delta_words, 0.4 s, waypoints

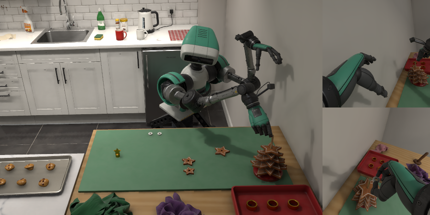R 443 862 1285, 42 91 -1, -1 0 -100, 7, tips 18 32 106, 18 63 108, 6 44 66, -10 42 58, -22 41 53. L 515 702 1674, 9 77 -63, -64 53 56, 96, tips 15 12 123, 21 -106 124, 4 -106 125, -12 -107 122, -28 -104 102. Base. Camera 1093, -1 49 87, 100 3 0

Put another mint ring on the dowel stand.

R right 8 down 2 away 3 tipaway 0 close 4t500502499i500498499m500500501r500500502l500499502 L right 0 tipaway 0t500500500 B500500500
